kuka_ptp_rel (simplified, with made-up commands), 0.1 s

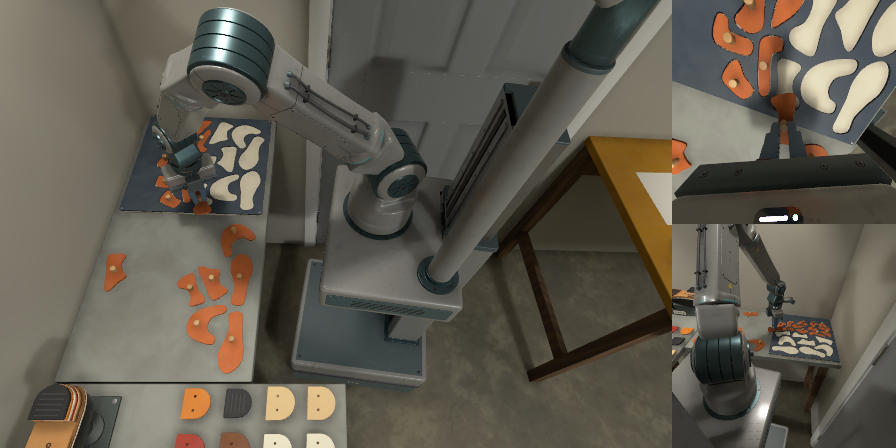R joints -25 42 -34 117 42 34 18, 506 -19 868, 0 -1 -100, -83 -55 0, 11. Torso joints 552. Base. Camera 159 539 1687, -1 -55 -84, -99 -11 8

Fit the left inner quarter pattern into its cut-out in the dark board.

PTP_REL {A1 2.41, A2 0.73, A3 -0.54, A4 -1.27, A5 0.36, A6 0.73, A7 0.29}
GRIP(0.4)
